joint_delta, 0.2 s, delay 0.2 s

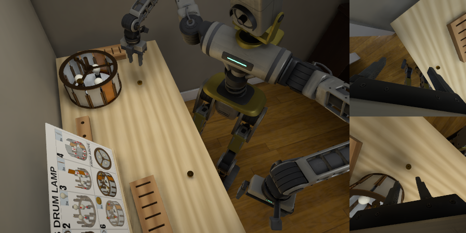R joints 64 136 -88 134 -87 66 -13, 130 -471 160, 0 0 -100, -18 98 0, 42. L joints 122 51 -124 97 -71 80 -134, 460 280 242, 0 -1 -100, 13 -99 1, 110. Torso joints 464. Base. Camera 785 169 969, -50 -30 -81, -56 83 4

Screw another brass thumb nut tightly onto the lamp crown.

R501403307460334357543500 L501501500500500500500500 B500500500
